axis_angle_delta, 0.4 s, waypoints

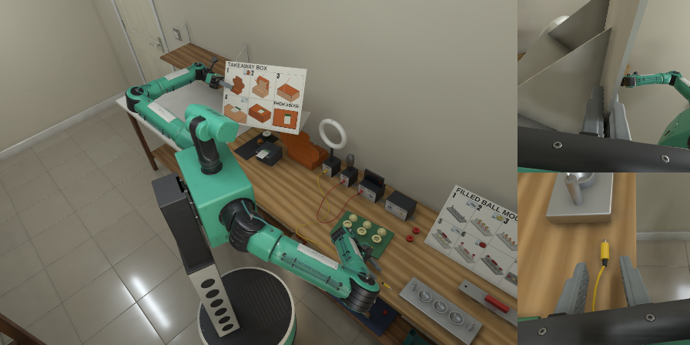R 529 -401 885, 38 -67 -63, -87 -49 0, 35. L 335 573 1347, 54 -81 -24, -64 -58 51, 3. Base. Camera -69 -954 2247, 21 69 -69, 91 -40 -12

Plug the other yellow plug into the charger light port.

right position: 0.3 -0.4 -0.5; rotation: -0.62 0.47 0.63 0.4
left position: 0.0 0.0 0.1; rotation: -0.76 -0.66 0.00 0.9; gripper: 0.0
base: 0.0 0.0 0.0
